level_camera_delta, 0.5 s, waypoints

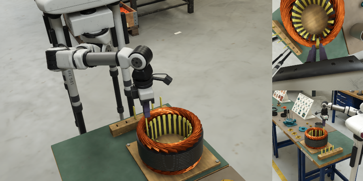R -36 690 912, 0 100 -1, 17 -1 -99, 12. Base. Camera 1725, -6 54 84, 99 11 0

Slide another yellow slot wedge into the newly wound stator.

R500563500500500500488 B500500500
